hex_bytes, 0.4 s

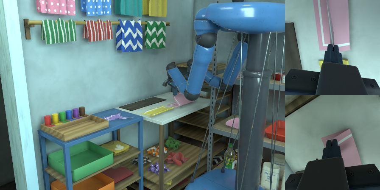R 394 489 2153, 8 95 30, 56 21 -80, 2. L 242 490 1996, 17 92 35, 49 23 -84, 2. Base. Camera 1323, 0 24 97, 100 1 0

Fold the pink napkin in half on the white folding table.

78770F8E06FA8317BDFA775B71D8DC6FC83F79EF8F800800800
